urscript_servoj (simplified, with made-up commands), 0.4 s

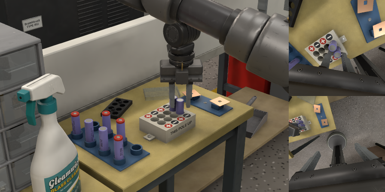R joints 156 9 -127 122 -34 44 -156, 377 -88 309, 0 0 -100, 0 -100 0, 110. L joints 108 18 -118 108 -64 10 136, 495 147 75, 0 0 -100, -67 -74 0, 32. Torso joints 849. Camera -281 972 681, 66 -59 -46, -67 -74 -2
right: servoj([2.7286, 0.1537, -2.2137, 2.1353, -0.5989, 0.7702, -2.7195])
right: rq_move(0)
left: servoj([1.8934, 0.3199, -2.0535, 1.8866, -1.1229, 0.1744, 2.3654])
left: rq_move(181)
set_torso([0.849])

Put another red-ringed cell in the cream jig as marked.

left: servoj([1.9260, 0.3257, -2.0347, 1.8943, -1.1420, 0.2084, 2.3685])
